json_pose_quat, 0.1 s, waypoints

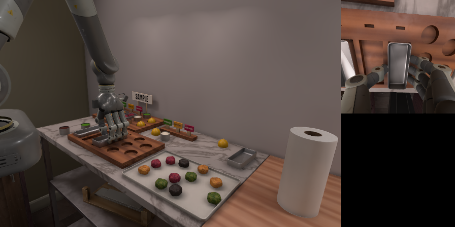R 444 169 50, -1 -5 -100, 19 -98 5, 49, tips 0 -37 175, 30 36 178, 0 36 178, -30 36 178. Base. Camera 85 -621 392, 63 73 -28, 76 -65 3
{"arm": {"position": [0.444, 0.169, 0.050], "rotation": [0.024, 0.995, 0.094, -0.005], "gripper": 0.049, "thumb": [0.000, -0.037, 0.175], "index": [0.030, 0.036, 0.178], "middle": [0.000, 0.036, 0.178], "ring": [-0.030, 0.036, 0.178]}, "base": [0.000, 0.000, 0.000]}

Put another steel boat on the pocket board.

{"arm": {"position": [0.443, 0.167, 0.047], "rotation": [0.004, 0.996, 0.094, 0.004], "gripper": 0.035, "thumb": [0.000, -0.010, 0.167], "index": [0.030, 0.020, 0.175], "middle": [0.000, 0.020, 0.175], "ring": [-0.030, 0.020, 0.175]}}
